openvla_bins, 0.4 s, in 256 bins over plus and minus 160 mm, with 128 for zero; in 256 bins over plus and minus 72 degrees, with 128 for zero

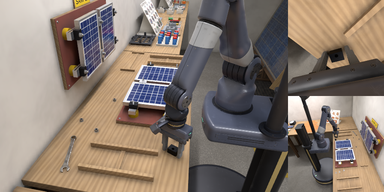R 101 193 817, -1 86 52, -79 -33 52, 51. Base. Camera 604, 1 -86 -52

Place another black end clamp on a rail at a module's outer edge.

128 128 128 128 128 128 66 128 128 128
